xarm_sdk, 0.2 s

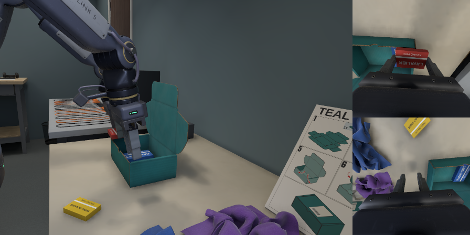R 477 -201 148, 17 0 -99, 0 100 0, 32. L 514 103 107, 18 0 -98, 3 100 0, 79. Base. Camera 321 -686 350, 47 85 -23, 88 -47 4
right.set_servo_cartesian([476.7, -200.6, 147.5, -179.7, 9.9, -179.7])
right.set_gripper_position(249)
left.set_servo_cartesian([513.9, 103.4, 107.2, 179.8, 10.3, 178.2])
left.set_gripper_position(608)
base.move(0.0, 0.0, 0.0)

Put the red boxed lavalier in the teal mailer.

left.set_servo_cartesian([543.0, 56.9, 112.4, 179.9, 11.3, 178.7])
left.set_gripper_position(589)
